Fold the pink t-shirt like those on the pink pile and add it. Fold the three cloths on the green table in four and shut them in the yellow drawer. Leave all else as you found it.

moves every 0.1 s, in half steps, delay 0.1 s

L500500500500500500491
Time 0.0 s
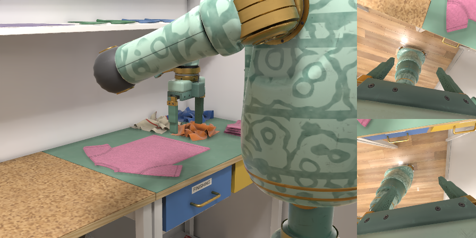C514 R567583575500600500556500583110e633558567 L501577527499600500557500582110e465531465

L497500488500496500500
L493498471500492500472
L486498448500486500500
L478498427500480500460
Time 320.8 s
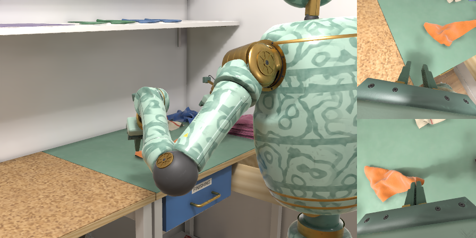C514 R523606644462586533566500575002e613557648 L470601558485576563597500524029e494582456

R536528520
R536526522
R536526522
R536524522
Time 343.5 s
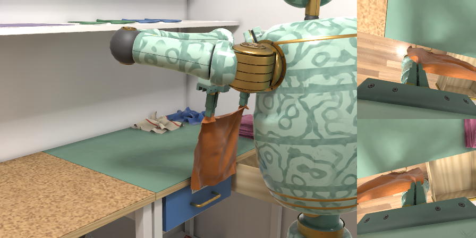C514 R553582606488599511566500575002e611528650 L520582569487599510566501575002e464526527

R500544500 L498544500500502500500
R493542506 L493542506
R488542511500500502500 L488542509
R483538514e502542500 L483538514
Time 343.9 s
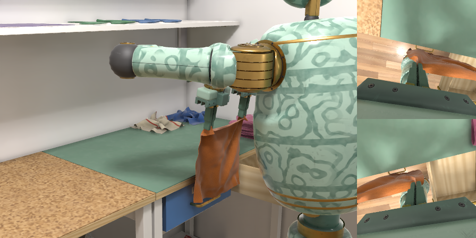C514 R551591607488599511566500575002e610535650 L519592570487599510566501575002e464535527

R479536517e500542498 L479536517
R476534520502500501500 L478532520502500501500
R476530522 L475530523
R475528523 L473528523
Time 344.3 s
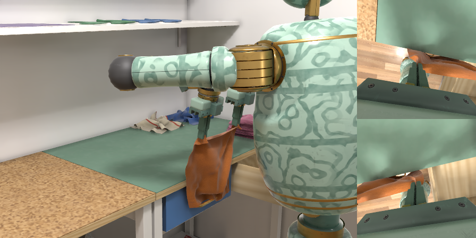C514 R546599611488599511566500575002e609543650 L513599574487599511566501575002e463542525

R473526525500500502500 L473526523502500501500
R471524525 L471524525
R471522525502500501500 L471522525e504528493
R471522525 L469522526502500501500e506534492
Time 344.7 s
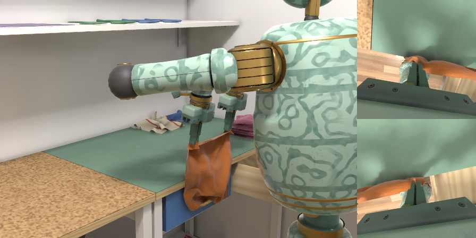C514 R540605617487598512566500575002e608548648 L507605580486598511566500575002e463547522

R470520528503500503500 L469520526e504528493
R470518528 L470518528502500501500e503520497
R470516528 L468516528e504516501
R468514528 L466512529503500503500e504512501
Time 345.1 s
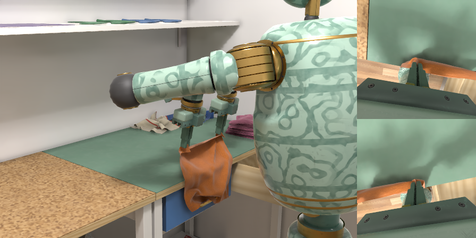C514 R533609623486598513566500575002e606552647 L500609586486598512566500575002e464552522

R466510529502500501500 L468510528
R466506531503502503500 L468506530
R468502530503500503500 L466502531503500503500
R466498531503500505500 L464498531503500505500
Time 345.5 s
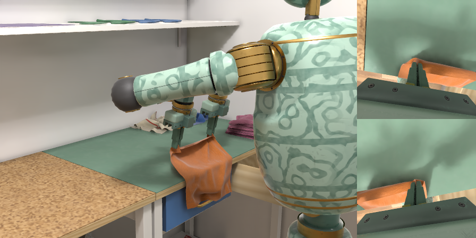C514 R526611629485598514566500575002e603553645 L493611592484598513566500575002e465553522

R464496529503500505500 L464496531505500505500
R466492531505500505500 L464492531505500505500
R466490531505500505500 L464490529505500505500
R466490531505500505500 L466490529505500505500
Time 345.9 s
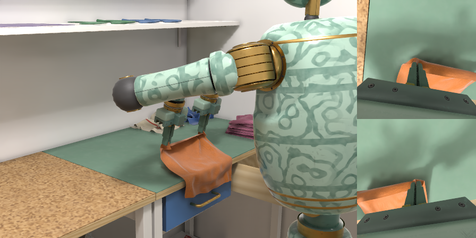C514 R517610637481597517566500575002e598553643 L484610600481597517566500575002e465553524

R466488531505500505500 L466488531505500505500
R466486529505500505500 L466486531503500505500
R466486531506500507500 L466486531503500505500
R466486531506500507500 L466486531506500507500
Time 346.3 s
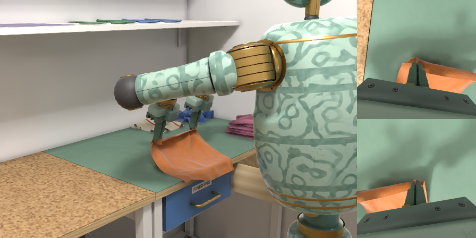C514 R510607644478595520566500575002e594553641 L477607607477595519566501575002e466553527

R466484529505500505500 L466484529506500507500
R466480529505500505500 L466480529506500507500
R470478528506500507500 L470480528505500505500
R476482522 L476482522505500505500
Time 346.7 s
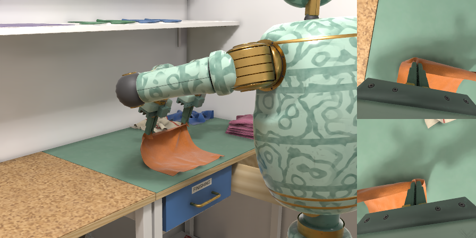C514 R502603650474594523566500575002e589551638 L469604613473594523566501575002e467552530

R483486514503500505500 L483484514
R491492506 L491490506
L499496502
L500500500500500502500
